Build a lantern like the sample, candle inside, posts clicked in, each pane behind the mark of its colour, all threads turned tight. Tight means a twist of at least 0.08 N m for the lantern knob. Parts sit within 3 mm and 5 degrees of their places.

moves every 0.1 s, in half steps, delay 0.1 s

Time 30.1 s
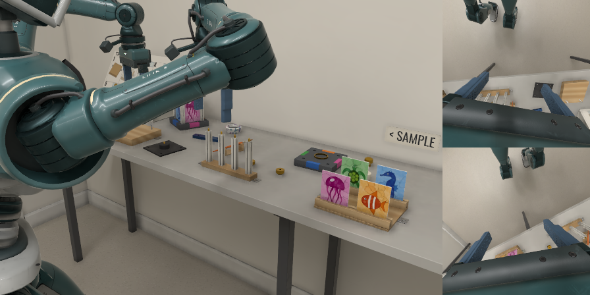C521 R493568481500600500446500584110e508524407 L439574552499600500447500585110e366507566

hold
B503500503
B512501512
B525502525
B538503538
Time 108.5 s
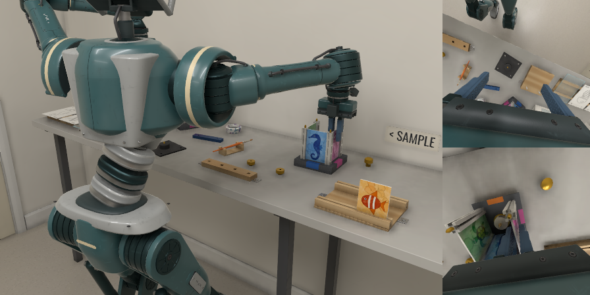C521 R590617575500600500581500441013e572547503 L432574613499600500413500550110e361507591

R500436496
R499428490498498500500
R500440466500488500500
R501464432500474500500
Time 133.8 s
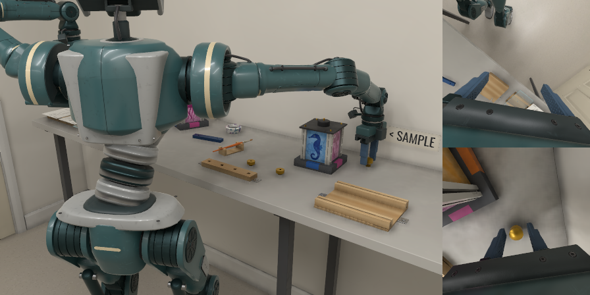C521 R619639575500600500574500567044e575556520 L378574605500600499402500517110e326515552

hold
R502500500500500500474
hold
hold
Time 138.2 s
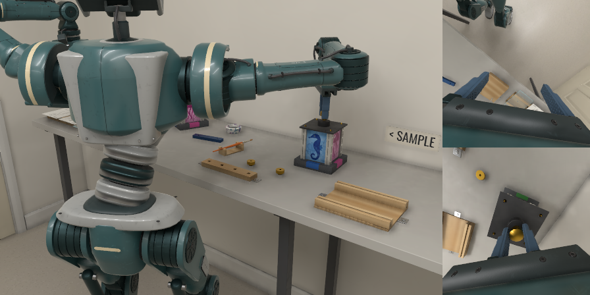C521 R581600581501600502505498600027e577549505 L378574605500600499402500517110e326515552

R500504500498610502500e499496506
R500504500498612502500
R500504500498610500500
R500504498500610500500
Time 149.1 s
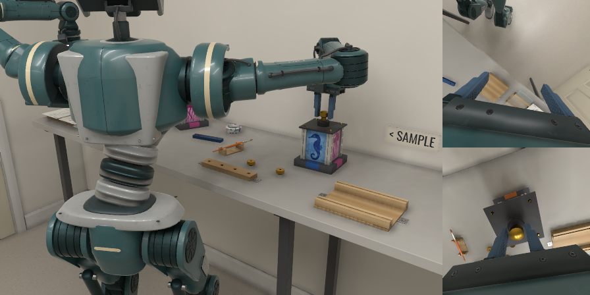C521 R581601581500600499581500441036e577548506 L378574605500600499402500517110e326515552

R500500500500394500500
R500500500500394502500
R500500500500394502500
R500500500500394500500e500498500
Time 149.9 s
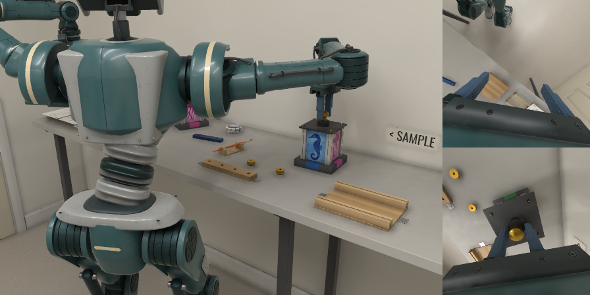C521 R581601581501600500561499579036e577548506 L378574605500600499402500517110e326515552

R500500500500394502500e498496498
R500502500500394500500
R500500502500394500500
R500500500500400500500
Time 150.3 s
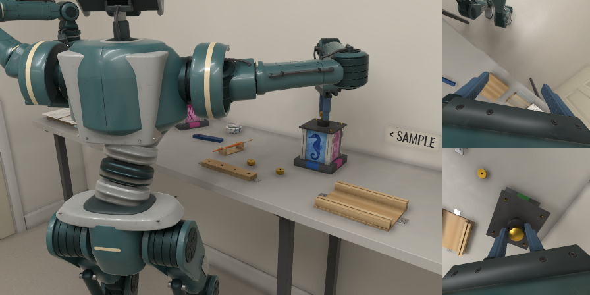C521 R581601581500600501480499598036e577548506 L378574605500600499402500517110e326515552

R500500500500436500500
hold
hold
R500500500500500500483
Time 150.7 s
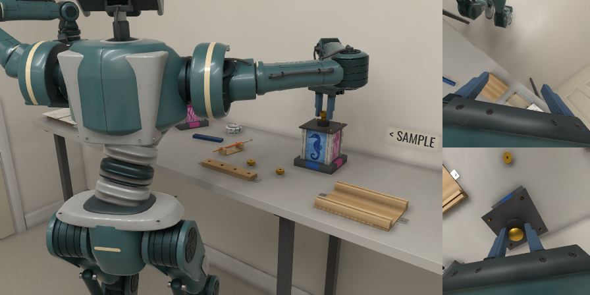C521 R581601581500600501445500583036e577548506 L378574605500600499402500517110e326515552

hold
hold
hold
R500500500500508500500
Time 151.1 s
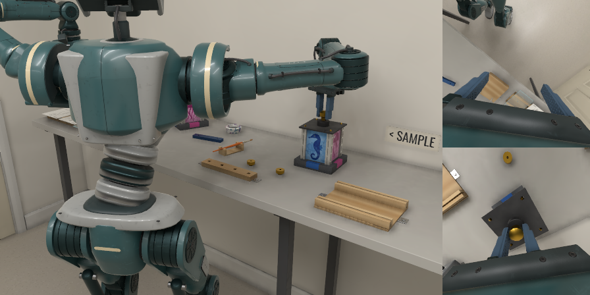C521 R581601581500600501445500583027e577549506 L378574605500600499402500517110e326515552

R500500500500542500491
R500500500500582500500
R500500500500602500500e498492500
R500500500500604500500
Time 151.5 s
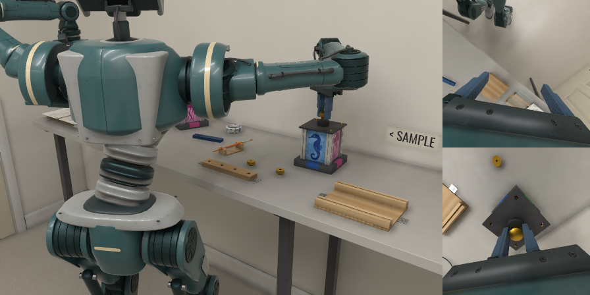C521 R581601581500600501472500596027e577549506 L378574605500600499402500517110e326515552

R500500500500606500500
R500500500500606500500
R500500500500606498500
R500500500500606498500
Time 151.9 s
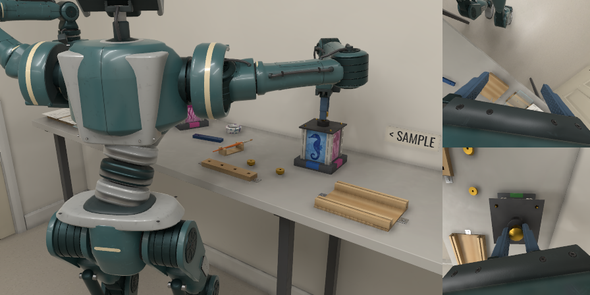C521 R581601581500600500546500589027e577548506 L378574605500600499402500517110e326515552

R500500500500606500500
R500500500500606500500
R500500500500606498500
R500500500500606498500e500496504
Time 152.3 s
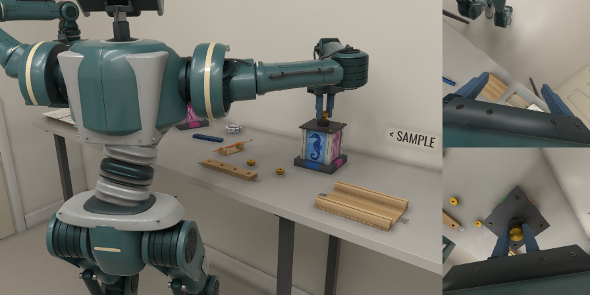C521 R581601581500600500595500532027e577548506 L378574605500600499402500517110e326515552

R500500500500606500500
R500500500500606500500
R500500498498606500500
R500500498498606498500
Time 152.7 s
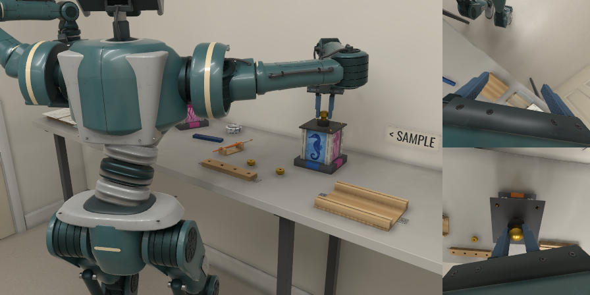C521 R581601581500600500586500449027e577548506 L378574605500600499402500517110e326515552

R500500500498606498500e500496504
R500502500500606500500
R500502500500606500500
R500500500498606500500
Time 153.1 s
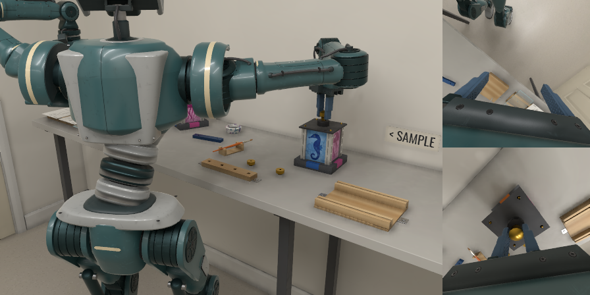C521 R581601581500600500536500407027e577548506 L378574605500600499402500517110e326515552

R500500500498606500500e498494500
R500502500498608500500
R500502500498606500500
R500500500498606500500
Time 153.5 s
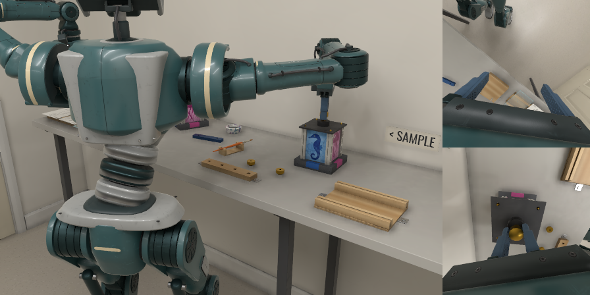C521 R581601581499600500460500408027e577548506 L378574605500600499402500517110e326515552

R500502500500606500500
R500502500500600500500
R500500500498564500500
hold
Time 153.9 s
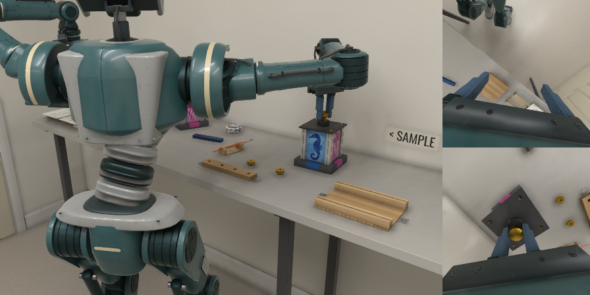C521 R581601581500600501408500460027e577548506 L378574605500600499402500517110e326515552

hold
R500502500500500500500
hold
R500502498500500500510
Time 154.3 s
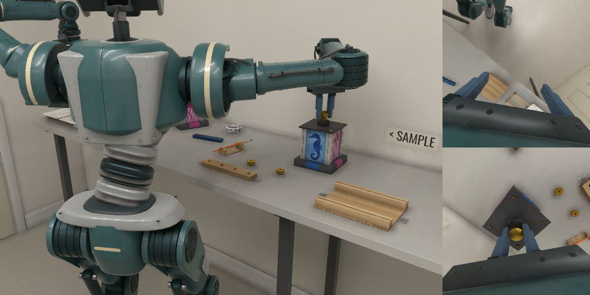C521 R581601581500600500404500470027e577548506 L378574605500600499402500517110e326515552

R500500500500500500509
hold
hold
R500500500500492500500
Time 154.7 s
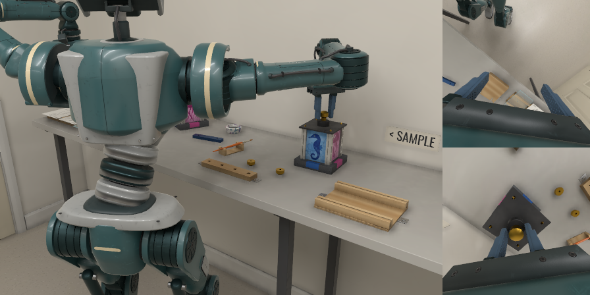C521 R581601581500600500404500471036e577548506 L378574605500600499402500517110e326515552

R500500500500456502500
R500500498500418502500e500494504
R500500500500400500500
R498500500500396500500
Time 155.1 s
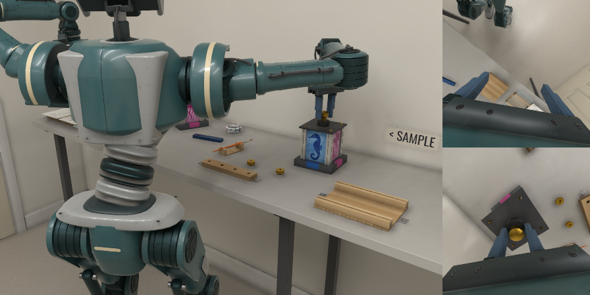C521 R582601581499600500418499443036e577548506 L378574605500600499402500517110e326515552

R498500500500394500500
R500500500500394500500
R502500500500394500500
R502500500500394500500
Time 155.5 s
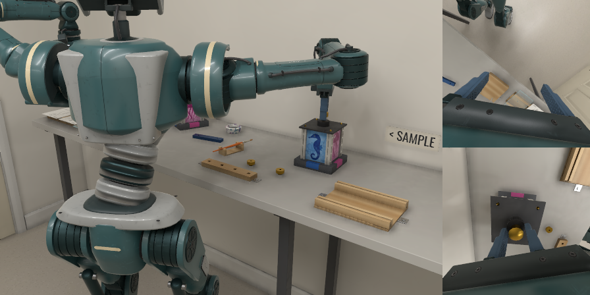C521 R581601581500600499489499401036e577548506 L378574605500600499402500517110e326515552

R500500500500394500500e498492500
R500500500500394502500
R500498500500394502500
R500502498500394500500
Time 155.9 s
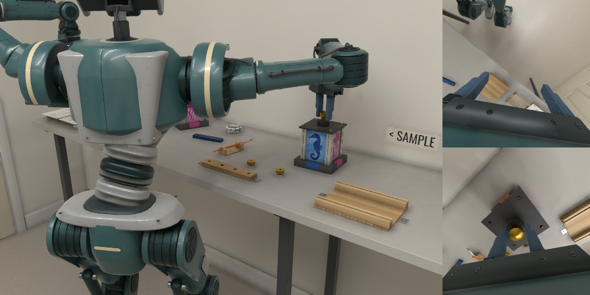C521 R581601581500600499553499415036e577547506 L378574605500600499402500517110e326515552

R500500500500394500500
R500500500500394500500
R500500500500394502500
R500502500500394502500
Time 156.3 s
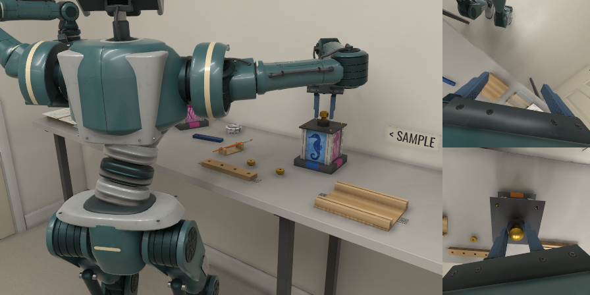C521 R581601581501600500599499486036e577548506 L378574605500600499402500517110e326515552

R500500500500394500500
R500500500500394500500e498494498
R500500500500394502500
R500498502500394502500
